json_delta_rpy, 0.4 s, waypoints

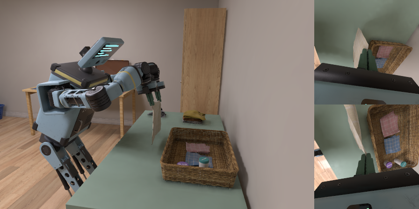R 555 -114 300, 27 13 -96, 96 -2 27, 2. L 555 118 263, 26 -9 -96, 96 0 26, 2. Base. Camera 821 -1345 622, -18 95 -25, 98 19 1

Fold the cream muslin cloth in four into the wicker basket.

{"right": {"position": {"x": -5.8, "y": -2.1, "z": -27.6}, "rotation": {"roll": -0.4, "pitch": -0.5, "yaw": 0.0}, "grip": 0.00}, "left": {"position": {"x": -6.0, "y": 2.0, "z": -25.0}, "rotation": {"roll": 0.0, "pitch": -0.7, "yaw": 0.0}, "grip": 0.00}}
